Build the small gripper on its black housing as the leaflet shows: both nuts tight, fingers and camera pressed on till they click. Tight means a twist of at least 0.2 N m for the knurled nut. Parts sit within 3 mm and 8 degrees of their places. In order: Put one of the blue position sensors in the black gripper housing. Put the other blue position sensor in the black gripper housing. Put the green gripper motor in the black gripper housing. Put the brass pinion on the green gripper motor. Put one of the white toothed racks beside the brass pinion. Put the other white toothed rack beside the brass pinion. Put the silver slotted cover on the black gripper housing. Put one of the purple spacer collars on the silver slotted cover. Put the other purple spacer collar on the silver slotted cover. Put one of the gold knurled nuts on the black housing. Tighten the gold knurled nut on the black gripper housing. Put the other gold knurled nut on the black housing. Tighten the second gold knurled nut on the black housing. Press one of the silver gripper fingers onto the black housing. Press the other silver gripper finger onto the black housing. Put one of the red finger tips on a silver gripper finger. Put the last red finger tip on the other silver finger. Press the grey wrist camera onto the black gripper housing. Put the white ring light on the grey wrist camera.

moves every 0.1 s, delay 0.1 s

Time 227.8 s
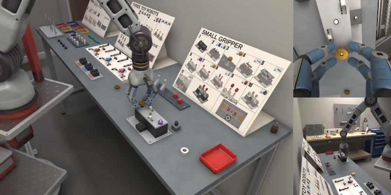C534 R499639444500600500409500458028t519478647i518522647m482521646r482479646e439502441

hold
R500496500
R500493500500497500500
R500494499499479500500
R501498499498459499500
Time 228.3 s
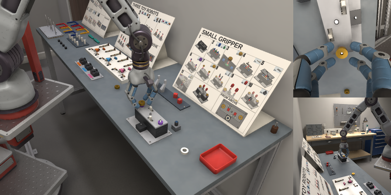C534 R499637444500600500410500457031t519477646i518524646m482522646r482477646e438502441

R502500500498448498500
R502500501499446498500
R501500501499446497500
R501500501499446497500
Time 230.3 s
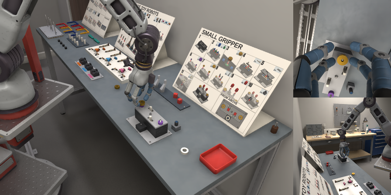C534 R496636446484598510556500583031t519477646i518524646m482523646r482477646e442504439

R498503497500465501500
R499507499500485501500
hold
R500502500
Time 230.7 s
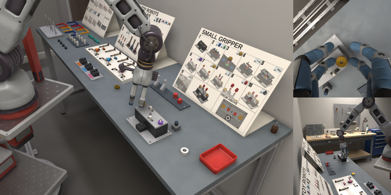C534 R495637444479598502509500600031t519477646i518524646m482523646r482477646e444506441

hold
hold
R502500499
R503501499
hold
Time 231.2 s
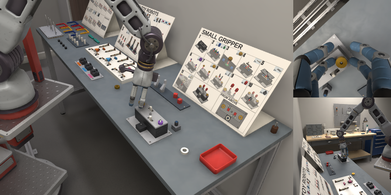C534 R495638444479598502509500600031t519477646i518524646m482523646r482477646e444506441

R501500500
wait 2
Rt500501500i500499500m500499500r500501500
Rt500505500i500495500m500496500r500505500
hold
Rt500505500i500495500m500496500r500505500
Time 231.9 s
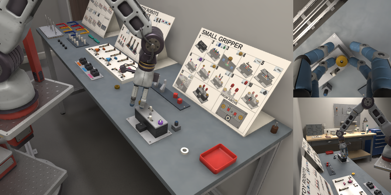C534 R495638444479598502509500600028t519479646i518522646m482521646r482478646e445506441

Rt500505500i500495500m500495500r500499500
R500500500t500505500i500495500
Rt500505500i500495500m500501500
Rt500505500i500495500m500501500
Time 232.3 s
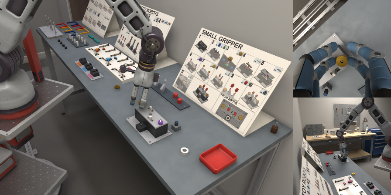C534 R495638444479598502509500600015t519485646i518516646m482518647r482479647e445506441

Rt500505500i500495500
Rt500505500i500495500
Rt500505500i500495500
Rt500504500i500495500
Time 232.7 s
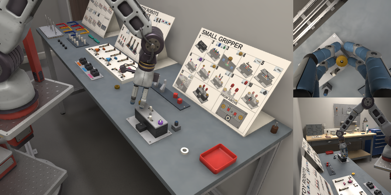C534 R495638444479598502509500600003t519492646i518510647m482519647r482478647e445506441

Rt500503500i500495500
Rt500508496i500487494m500485495r500515495
Rt500521488i500470481m500468484r500533485
Rt500531478i500458465m500455470r500546471
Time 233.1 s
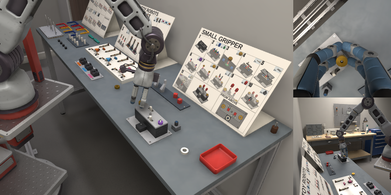C534 R495638444479598502509500600000t519495646i518506647m482517646r482481646e445506441

Rt500533475i500455461m500452465r500548466
hold
Rr500547467
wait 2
R501499501500508500500
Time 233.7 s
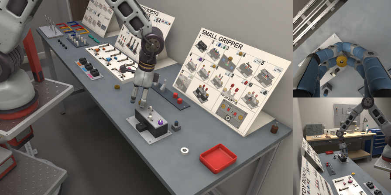C534 R495638444479598502509500600000t519497645i518506646m482515646r482482646e445506441

R501499502500516500500
R501499502500521500500
R501499502500520500500
R501499501500513500500
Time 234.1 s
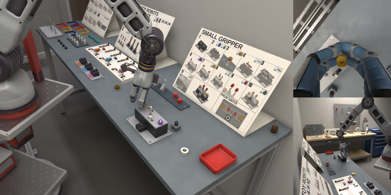C534 R496638445479598506527500596000t519497645i518506646m482515646r482482646e445506440

hold
hold
R501499501500508500500
R501499502500516500500
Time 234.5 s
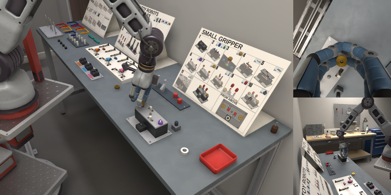C534 R496638445480598508538500593000t519497645i518506646m482515646r482482646e445506439

R501499502500521499500
R501499502500520499500
R501499501500513500500
hold
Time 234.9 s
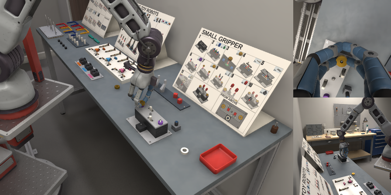C534 R496638446483598513559500580000t519497645i518506646m482515646r482482646e444506438

hold
R501499501500509500500
R502500501500517500500
R502499501500521500500
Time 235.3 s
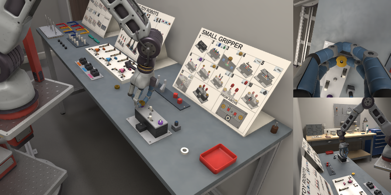C534 R496638446483598514566500575000t519497645i518506646m482515646r482482646e444506438

R502499501499520500500
R501499501499513500500
hold
hold
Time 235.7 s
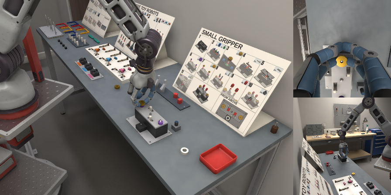C534 R497638447487598517582501557000t519497645i518506646m482515646r482482646e443505437

R501500500500509500500
R502500501500517500500
R502499501500521500500
R502499501500520499500
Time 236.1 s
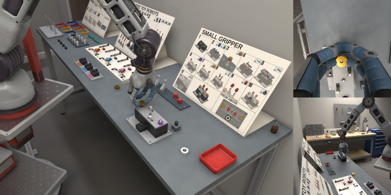C534 R498638447489598519588501547000t519497645i518506646m482515646r482482646e443505437

R501499500500514499500
R501499500500506500500
hold
hold
